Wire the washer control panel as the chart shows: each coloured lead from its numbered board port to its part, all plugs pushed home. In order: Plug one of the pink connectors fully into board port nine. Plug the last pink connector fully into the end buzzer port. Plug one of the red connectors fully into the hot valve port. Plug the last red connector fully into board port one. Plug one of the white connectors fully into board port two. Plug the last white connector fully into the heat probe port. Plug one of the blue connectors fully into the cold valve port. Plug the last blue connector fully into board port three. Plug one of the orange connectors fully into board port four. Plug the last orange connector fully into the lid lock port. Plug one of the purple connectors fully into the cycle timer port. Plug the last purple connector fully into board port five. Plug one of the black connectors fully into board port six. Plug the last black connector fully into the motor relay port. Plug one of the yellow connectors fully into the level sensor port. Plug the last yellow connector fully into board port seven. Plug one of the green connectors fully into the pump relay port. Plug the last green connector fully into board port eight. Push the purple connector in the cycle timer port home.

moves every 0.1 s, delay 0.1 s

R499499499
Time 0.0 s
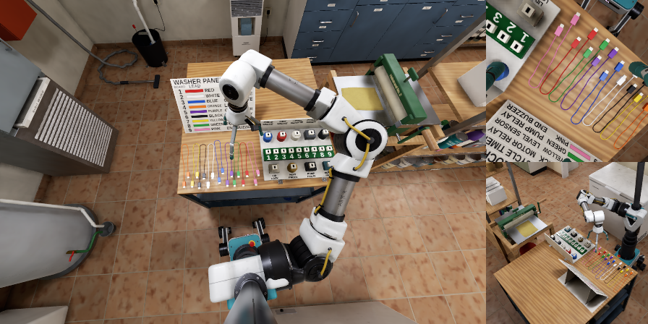C569 R497656335500600500402500480175t500404700i583548700m417548700e578598301 E489569

R502501497t500506500i495497500m505497500
R506503494t500512500i490494500m510494500
R507504493t500512500i490494500m510494500
Rt500511500i491495500m509495500
Rt500511500i490495500m510495500
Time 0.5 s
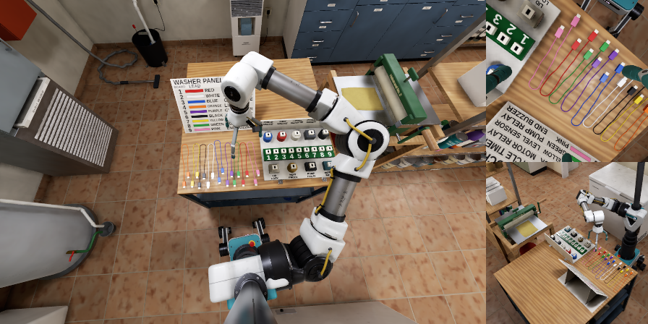C569 R498657334500600500402500480157t500415700i574542700m426542700e580599301 E489569

R500499498t500511500i490495500m510495500
Rt500511500i491495500m509495500
Rt500511500i491494500m509494500
Rt500511500i491494500m509494500
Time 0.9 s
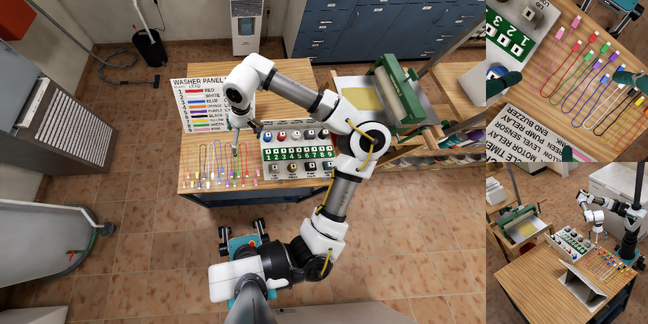C569 R499657334500600500402500480130t500429700i562536700m438536700e581599301 E489569

Rt500511500i490494500m510494500
Rt500511500i490495500m510494500
R498498498t500511500i490494500m510494500
Rt500511500i490494500m510494500
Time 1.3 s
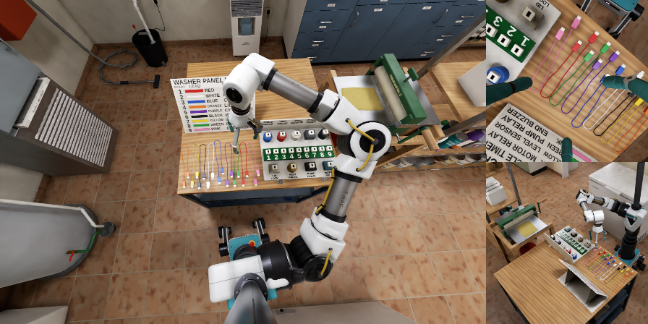C569 R499657334500600500402500480101t500444700i550529700m450529700e581599301 E489569

Rt500512500i490494500m510494500
Rt500512500i490494500m510494500
Rt500512500i490494500m511494500
Rt500512500i489494500m511494500
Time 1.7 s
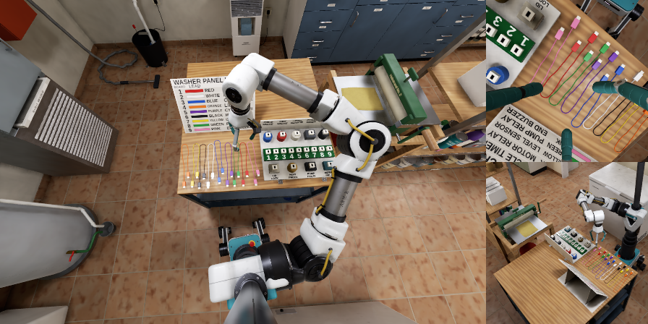C569 R499657333500600500402500480072t500459700i537521700m463521700e581599301 E489569

Rt500506500i490495500m509495500
Rt500505500i495497500 B500500501
Rt500504499i497498499m503498499 B502502509
Rt500502500i499499500m501499500 B505504525
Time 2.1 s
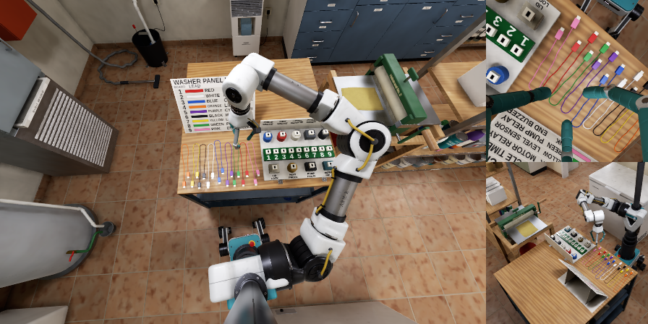C569 R499657333500600500402500480047t500470700i526515700m474515700e581599301 E489569

B509508543
R496500499t500499500 B511511557
B512512562
B511511558
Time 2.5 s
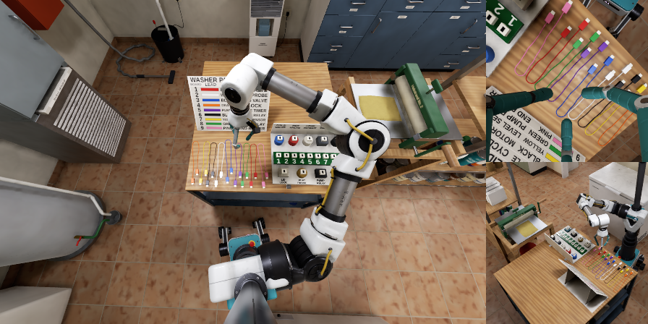C569 R498657333499600500402499480044t500472700i525514700m475514700e578599300 E489569

B510508547
B506504530
hold
hold
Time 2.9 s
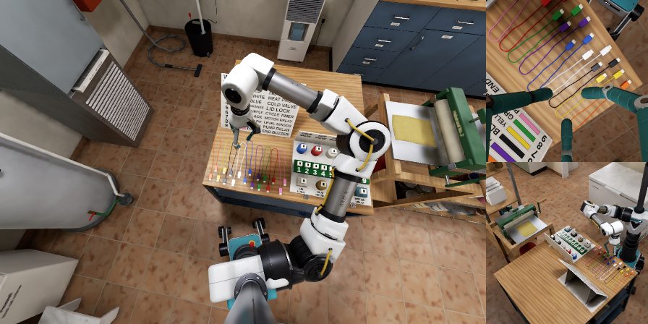C569 R500657333501600500402500480044t500472699i525514700m475514700e582599300 E489569

hold
hold
hold
hold
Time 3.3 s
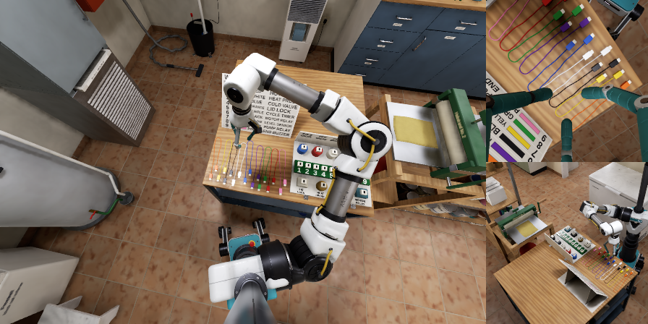C569 R500657333500600500402500480044t500472699i525514700m475514700e581599300 E489569

hold
hold
hold
hold
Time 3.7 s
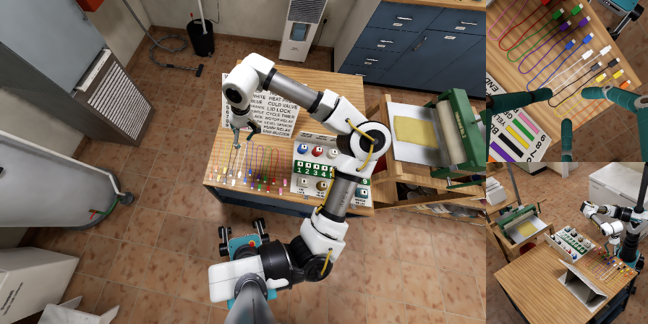C569 R499657333500600500402500480044t500472699i525514700m475514700e581599301 E489569

R499499498
R497500497499499502500
R495501494498499504500
R492502490496498507500
R489503486494497510500e513511502
R486503483492496514500e518513501
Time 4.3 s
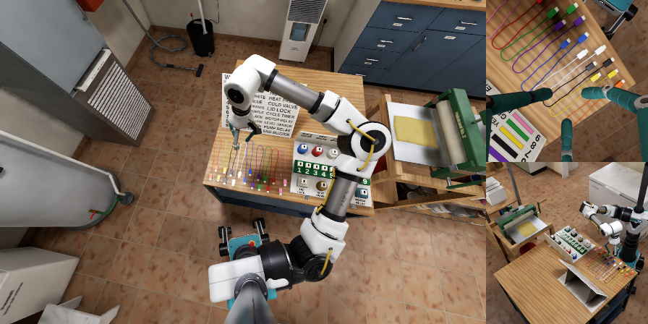C569 R497658331495600497402495479044t500472699i525514700m475514700e582600301 E489569

R484502480490496518500e521516501
R481499476488496521500e525520501
R479495473487497524500e529525501
R477489471485498528500e532527499
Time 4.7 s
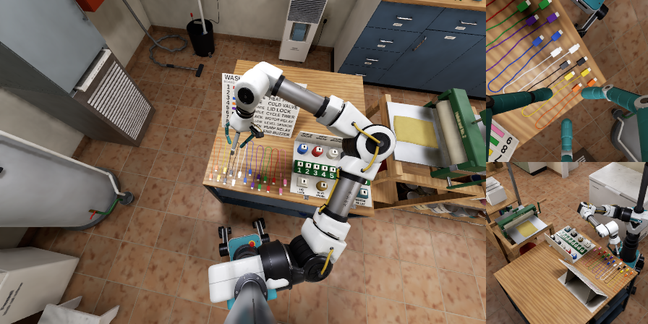C569 R491658324477596486406474476044t500472699i525514700m475514700e588604301 E489569

R477483471484500531500e534529497
R478475473483502534500e538534495
R480467477481504536500e540537493
R484458482480507537500e543538490
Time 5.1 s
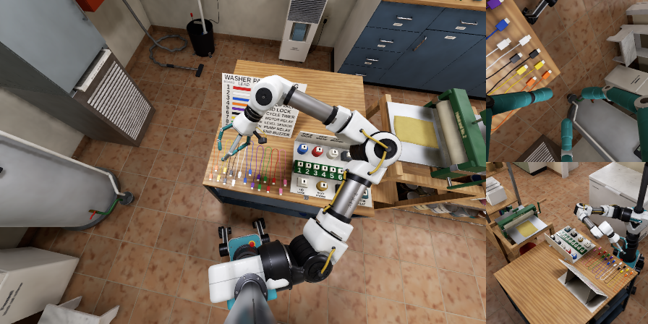C569 R482652314448580470421442483044t500472699i525514700m475514700e598612300 E489569

R490451489479511539500e545539485
R497446500478516539500e547542479
R506444512476520539500e548543474
R517445525475524537500e547543470
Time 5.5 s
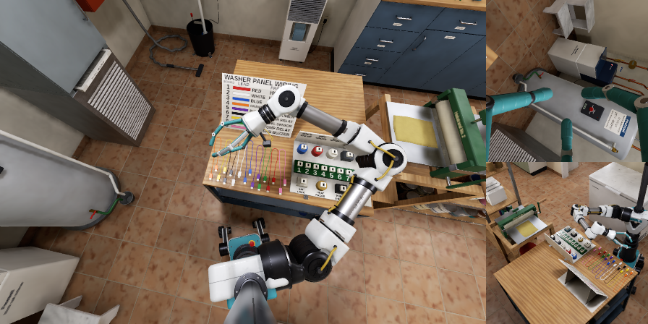C569 R477635312417543464451413508044t500472699i525514700m475514700e611624296 E489569

R528450539473528535500e547543464
R539460550471532532500e546541458
R546472558469534528500e543536454
R546483558467533522500e535529458
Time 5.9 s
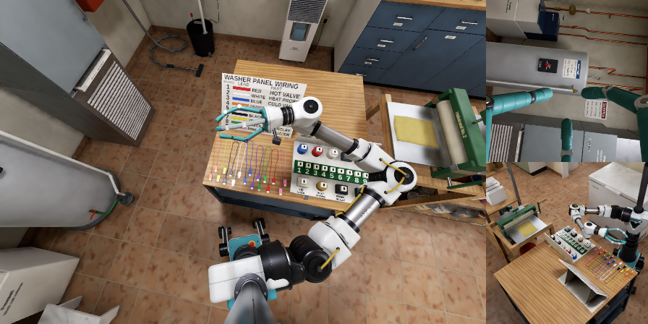C569 R484616325401501486493410544044t500472699i525514700m475514700e625636286 E489569

R536490554466528517500e525518467
R520492545465521513500e512507483
R501491535465515510500e503496495
R486492524465509507500e496488504
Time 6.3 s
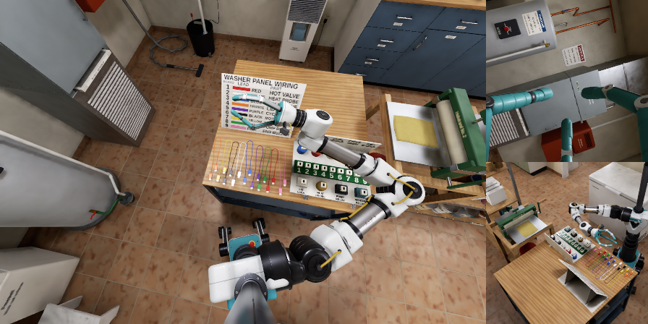C569 R495611345403483519525434571044t500472699i525514700m475514700e634642275 E489569

R474498515464506504500e491483511
R468507507464503500500
R464518498463501496500
R463529489463500493500e488473510
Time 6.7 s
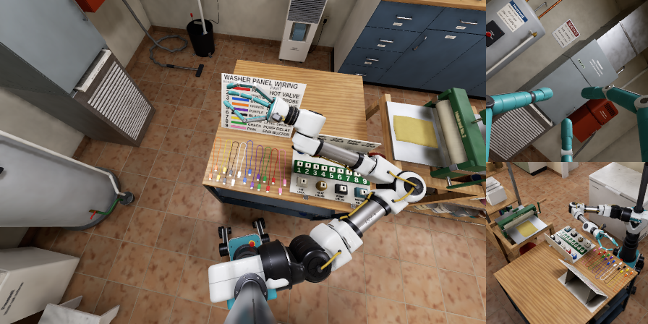C569 R488611351405489530532466588044t500472699i525514700m475514700e631638278 E489569

R464538480463499489500e488473508
R468547472463499486500e487474507
R479554470463500481500
R498558475465504477500
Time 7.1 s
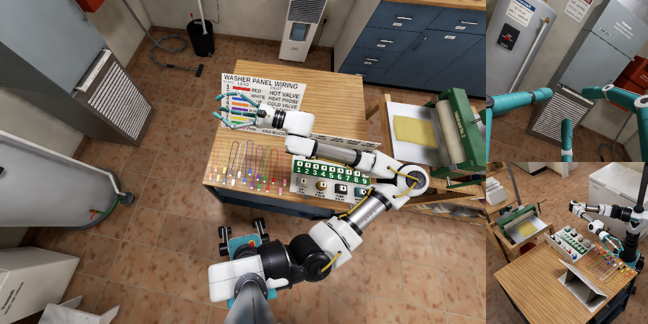C569 R478625346405512529530501596044t500472699i525514700m475514700e627629282 E489569

R519554486469507474500
R538547494473509473500e504500495
R550538498476509474500e507504493
R556533495478508475500e508508493
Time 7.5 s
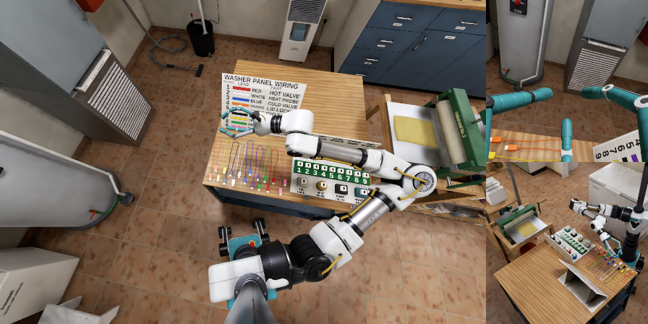C569 R485644342415546526540523589044t500472699i525514700m475514700e626624281 E489569

R558528490479506476500e508508493
R558523482480504477500e507506493
R558519477480502479500e507507493
R557514472481501480500e507505492
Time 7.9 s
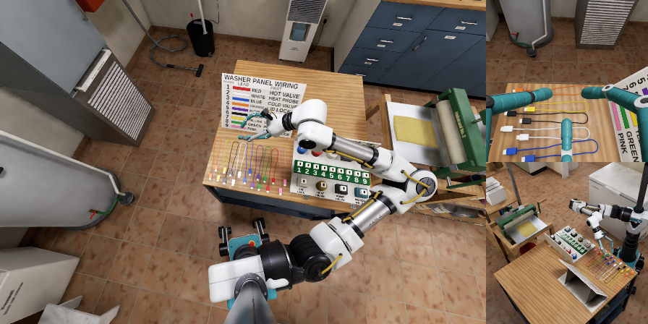C569 R504655339431571518552531579044t500472699i525514700m475514700e629626279 E489569

R555510469481499481500e507507493
R553506468482498482500e506504493
R551502466484497483500e505506495
R549499467485496484500
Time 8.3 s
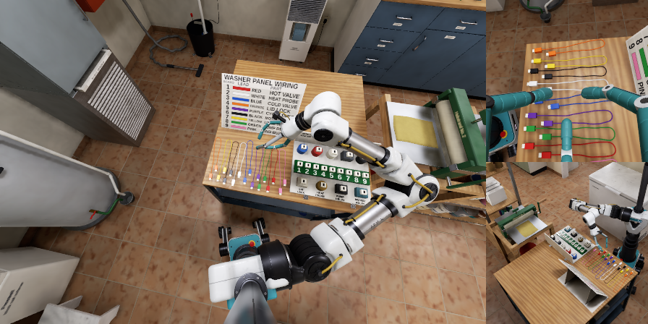C569 R523660329447585502559535573044t500472699i525514700m475514700e631628276 E489569

R546497467486495486500
R543496469487495487500
R539494471489495488500
R536493474490495489500e503504497
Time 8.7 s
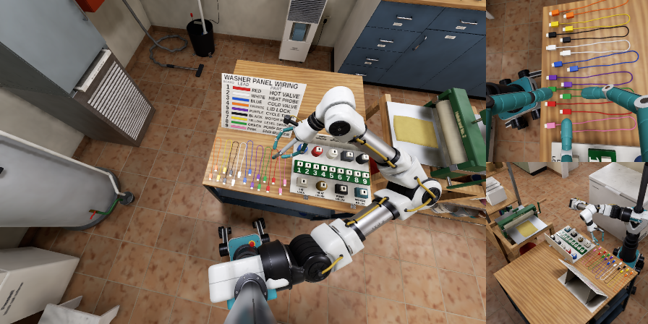C569 R539660317460591487561537571044t500472699i525514700m475514700e633629274 E489569

R532493477491495491500e502505499
R528494480492495492500
R524494483494495493500
R520494485495496495500
